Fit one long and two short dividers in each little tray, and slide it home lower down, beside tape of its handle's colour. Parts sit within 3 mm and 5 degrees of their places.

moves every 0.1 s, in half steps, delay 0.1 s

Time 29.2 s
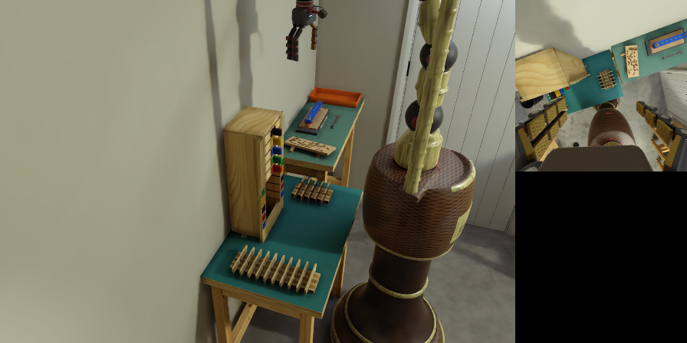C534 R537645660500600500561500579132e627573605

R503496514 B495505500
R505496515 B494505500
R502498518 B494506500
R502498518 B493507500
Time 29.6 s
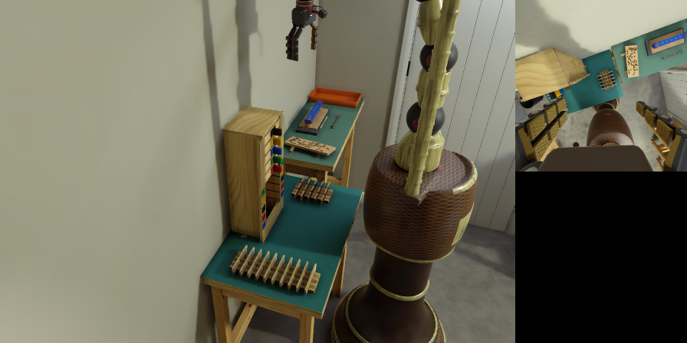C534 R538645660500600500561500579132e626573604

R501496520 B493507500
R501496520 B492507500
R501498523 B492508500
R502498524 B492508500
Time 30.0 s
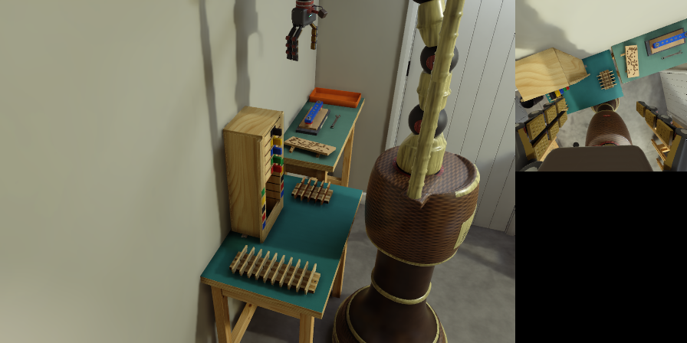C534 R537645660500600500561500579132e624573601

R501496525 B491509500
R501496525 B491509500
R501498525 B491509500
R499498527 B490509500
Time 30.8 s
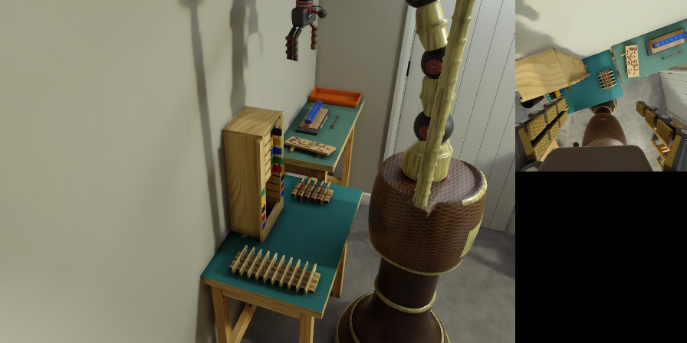C534 R537645660500600500561500579132e620575596

R501498531 B489511500
R499498533 B488511500
R499498533 B488511500
R501498531 B488511500
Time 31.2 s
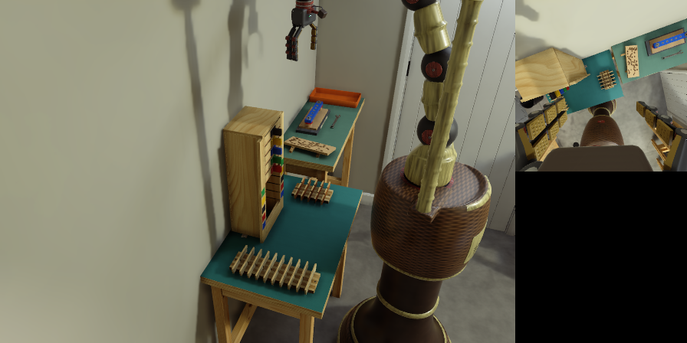C534 R537645660500600500561500579132e618577593

R499496533 B488512500
R499498533 B488512500
R499496533 B488512500
R499498533 B488512500
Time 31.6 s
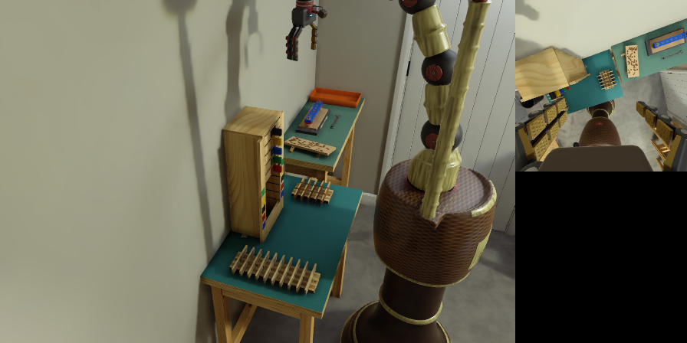C534 R537645660500600500561500579132e616578590

R498496534 B488512500
R498498534 B488512500
R499498533 B487512500
R499498533 B487512500
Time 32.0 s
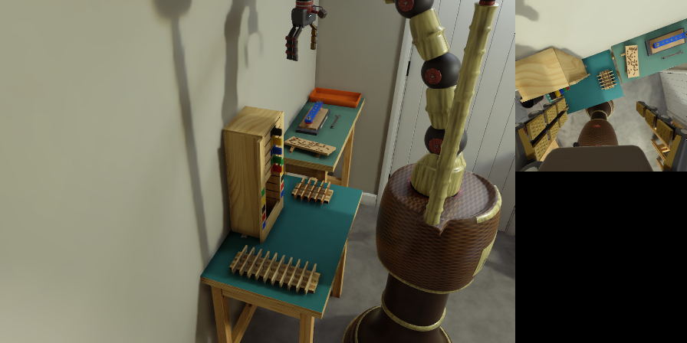C534 R537645660500600500561500579132e613581588

R499496533 B488512500
R499498533 B488512500
R498498534 B488512500
R499498533 B488512500
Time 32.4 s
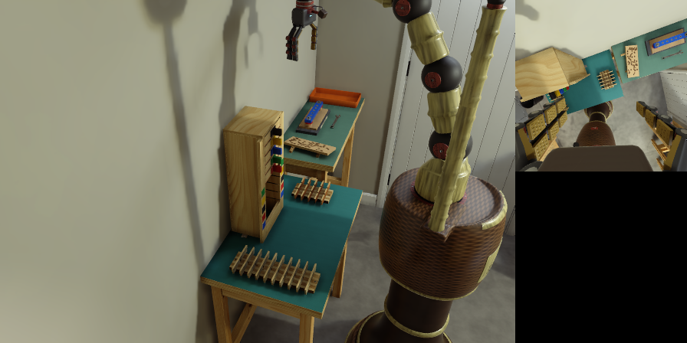C534 R537645660500600500561500579132e611583585

R499496533 B488512500
R499498530 B488512500
R499498530 B488512500
R498498531 B488511500
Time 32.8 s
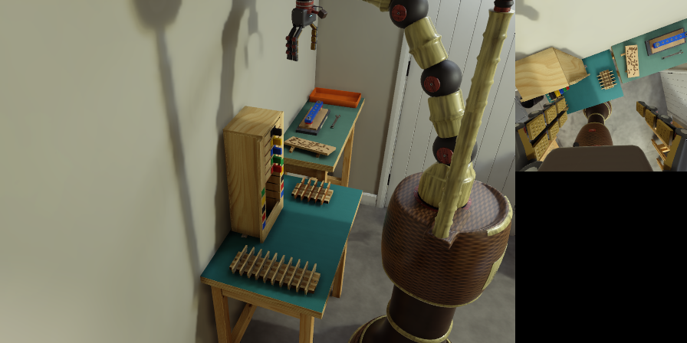C534 R537645660500600500561500579132e609587583

R498498531 B489511500
R499496530 B489511500
R499498527 B489511500
R499498527 B489510500
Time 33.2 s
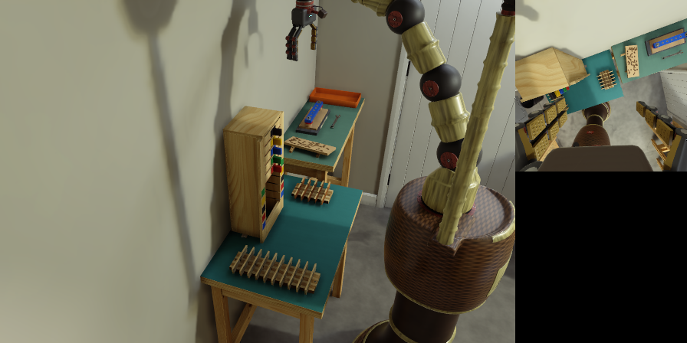C534 R537645660500600500561500579132e607591582

R499496524 B490510500
R499498524 B490510500
R498498526 B490510500
R499498524 B491509500
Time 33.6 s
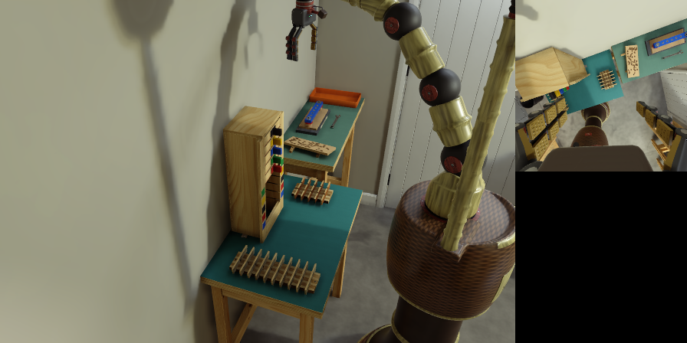C534 R537645660500600500561500579132e605595581

R502498521 B491508500
R499498521 B491508500
R501498520 B492508500
R500496517 B493508500
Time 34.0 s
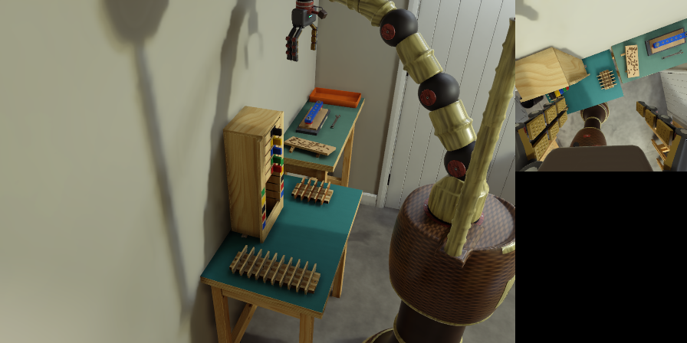C534 R538645660500600500561500579132e603599581

R499498516 B493507500
R499498516 B493507500
R502496516 B493506500
R502498513 B494506500
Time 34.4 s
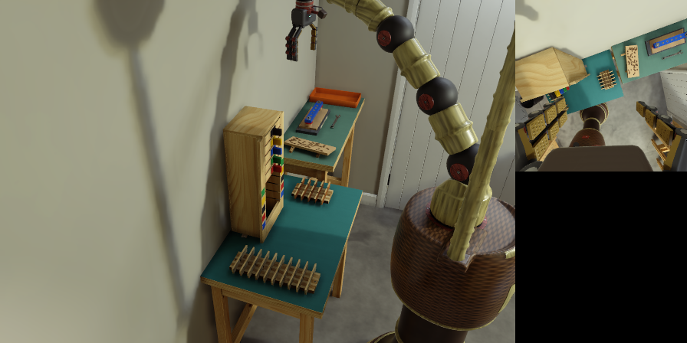C534 R537645660500600500561500579132e601604581

R502498510 B495505500
R502498510 B495505500
R502500510 B495505500
R502498507 B496504500
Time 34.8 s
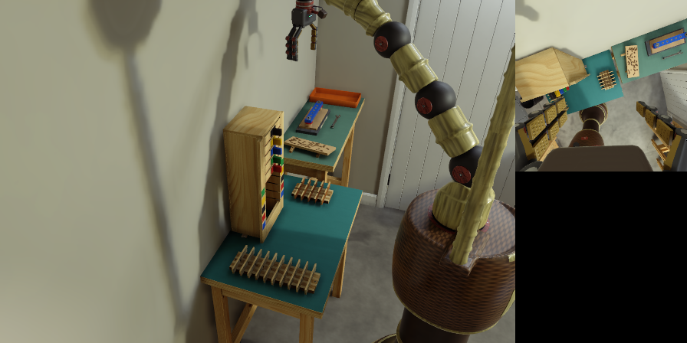C534 R537645660500600500561500579132e600608581

R502496504 B497503500
R503498503 B497503500
R504502501 B498502500
R504498498 B498502500
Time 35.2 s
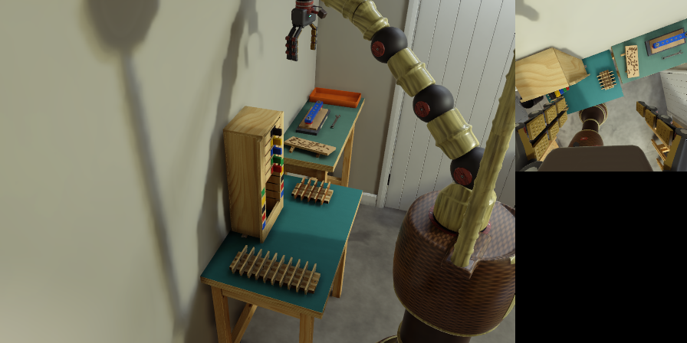C534 R537645660500600500562500579132e598613582

hold
R504500496
hold
hold
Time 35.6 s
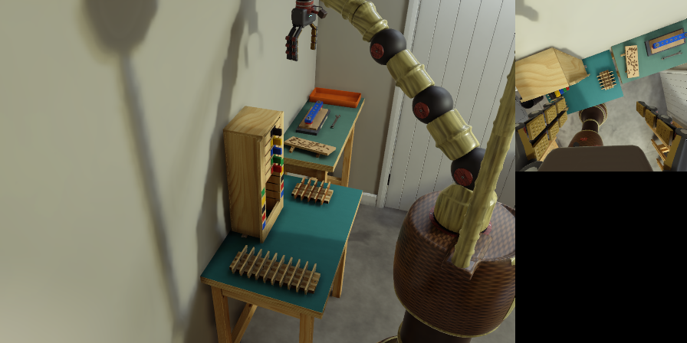C534 R537645660500600501561500579132e598614582

hold
hold
hold
E497490
E489466
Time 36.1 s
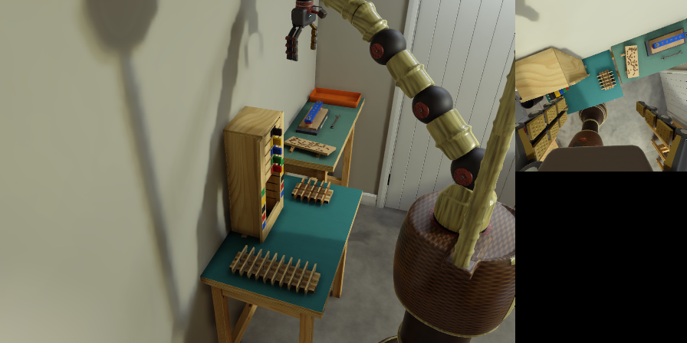C534 R537645660500600501561500579132e598614582

E479438
E474423
E476430
E485455
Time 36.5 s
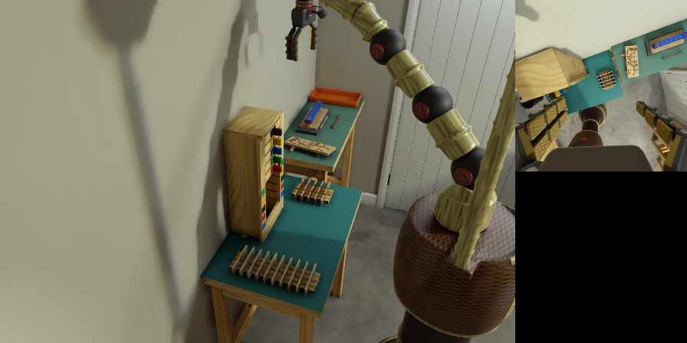C534 R537645660500600501561500579132e598614582

hold
hold
hold
hold
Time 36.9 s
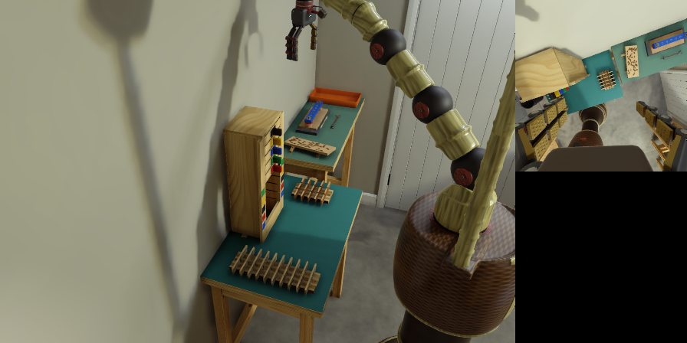C534 R537645660500600501561500579132e598614582

hold
hold
R501506486502498501460
R497514473504496505460
R495520456506496509460
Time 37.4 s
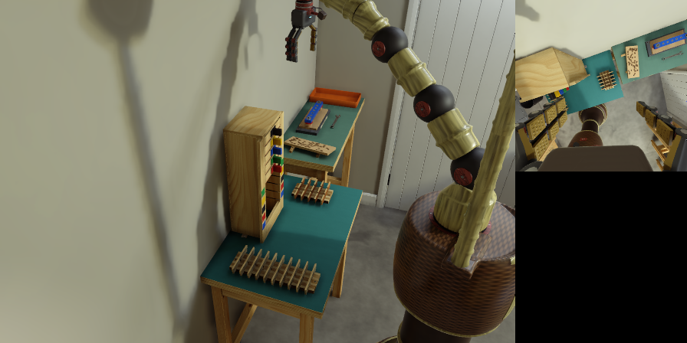C534 R537646659499600501561500580132e598612581

R493526445508494513500
R486538438508490516500
R481548429510488517460
R477556421510488520460
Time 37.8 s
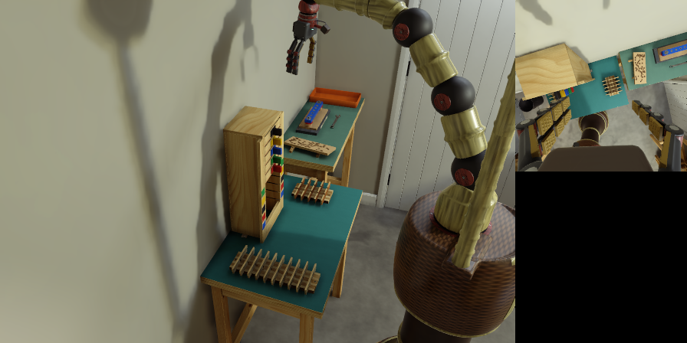C534 R534654647489599506556501583116e608595565

R479556417510488520460
R481554419510488520460
R479552420510488520460
R479554420509488522460
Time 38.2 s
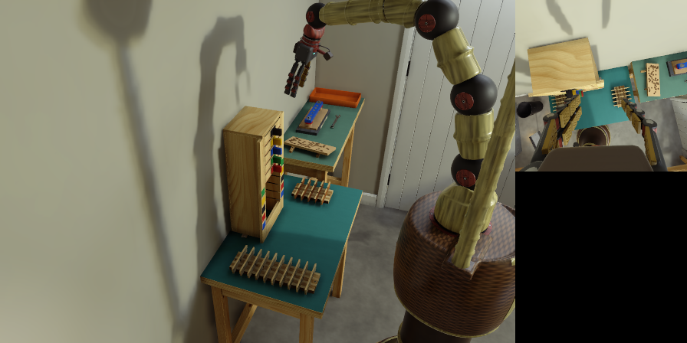C534 R529667630474596513548501588079e618584548

R479554420509488522460
R481552424510488520500
R485548429510488517500
R489536444507490515500
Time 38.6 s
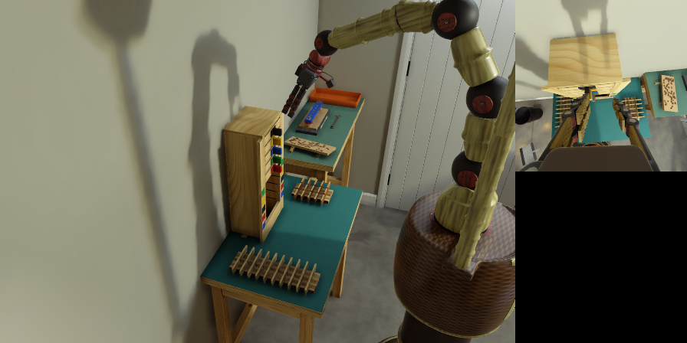C534 R524680613459590517540500592043e625581537

R492522464503494510500
R496510482501496506500
R500504493
hold
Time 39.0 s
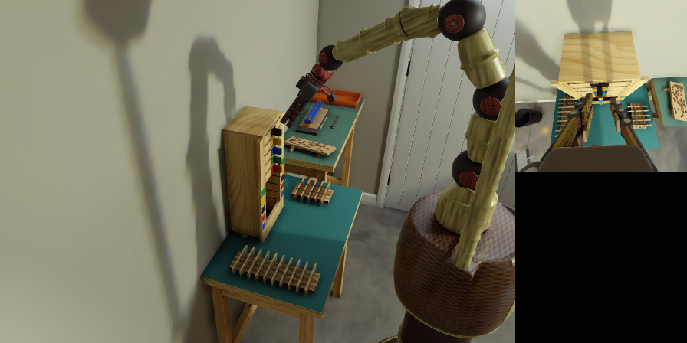C534 R522685606453586518536500593034e627580533

hold
hold
hold
R504494501
R507494500
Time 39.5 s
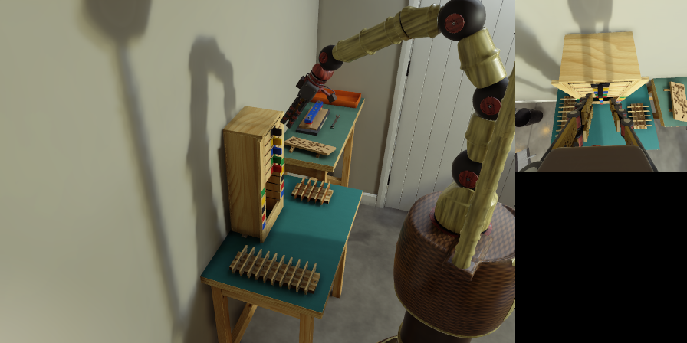C534 R522685606453586518536500593034e627580533

R507494500
hold
hold
hold
R496504502
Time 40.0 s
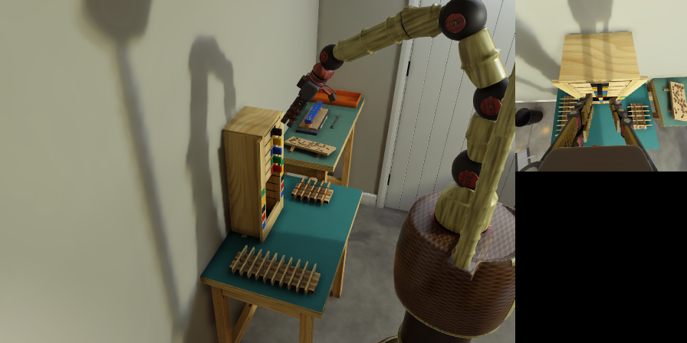C534 R522684606453586518536500593034e627580533

R490514503
R482526504
R476534505
R475536507
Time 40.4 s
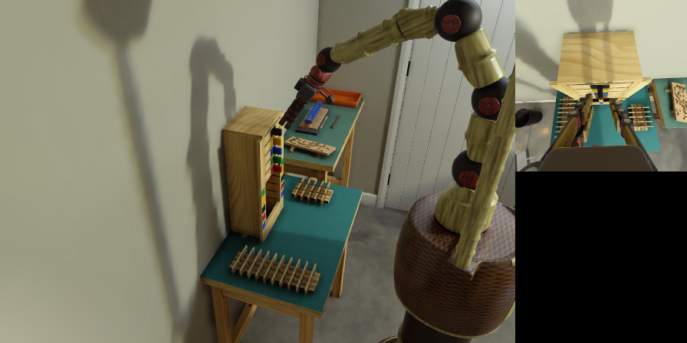C534 R520688607453586518536500593034e624582535

R480532507500500500465
R489524504
R496516502
R499504502
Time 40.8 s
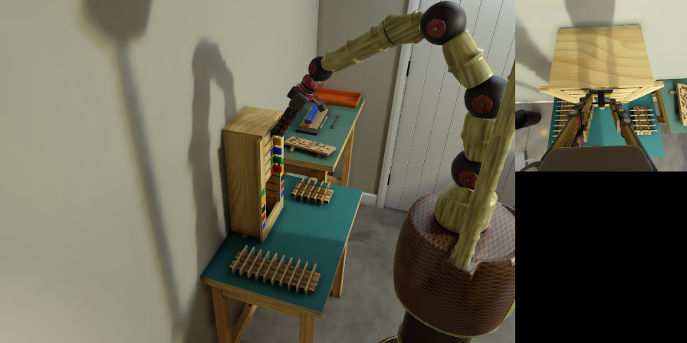C534 R515695608454587517536500593034e618585539

hold
hold
hold
hold
